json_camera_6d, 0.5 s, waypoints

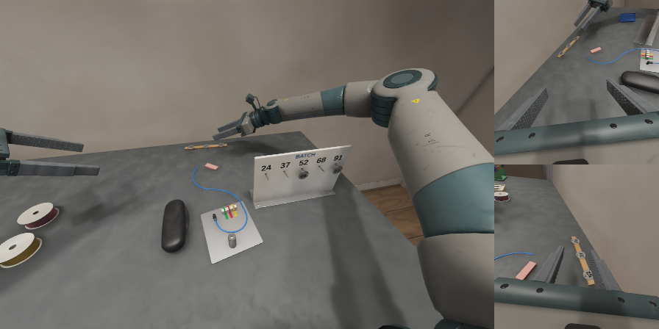R -123 -135 711, -88 23 41, 19 -63 75, 54. L -429 -17 433, 48 10 87, 76 46 -47, 128. Camera 440, 0 -78 -63
{"right": {"position": [-0.123, -0.135, 0.711], "rotation": [-0.432, -0.741, -0.514, 0.188, -0.631, 0.752], "gripper": 0.054}, "left": {"position": [-0.429, -0.017, 0.433], "rotation": [0.443, -0.884, -0.148, 0.755, 0.457, -0.470], "gripper": 0.128}}

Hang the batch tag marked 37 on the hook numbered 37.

{"right": {"position": [-0.182, -0.129, 0.751], "rotation": [-0.503, -0.763, -0.406, 0.307, -0.597, 0.741], "gripper": 0.054}, "left": {"position": [-0.429, -0.017, 0.433], "rotation": [0.443, -0.884, -0.150, 0.755, 0.458, -0.469], "gripper": 0.128}}
